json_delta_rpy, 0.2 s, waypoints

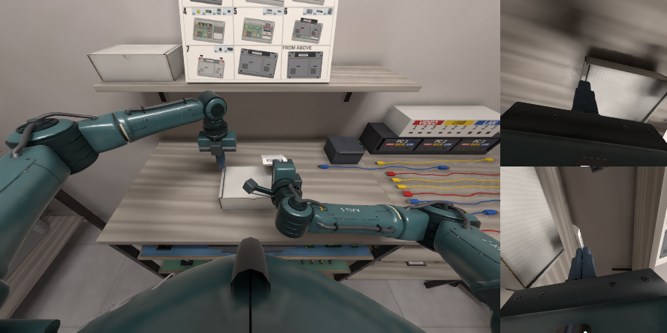R 471 -78 966, 96 2 -26, 26 2 96, 0. L 524 99 915, -1 0 -100, 1 -100 0, 0. Base. Head 0 45. Camera 111 0 1316, 71 0 -71, 0 -100 0

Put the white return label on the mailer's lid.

{"right": {"position": {"x": -15.1, "y": 46.9, "z": -1.8}, "rotation": {"roll": 0.1, "pitch": 0.0, "yaw": 0.1}}, "left": {"position": {"x": 0.1, "y": -0.1, "z": 0.7}}, "head": {"pan": 0.1, "tilt": 0.0}}
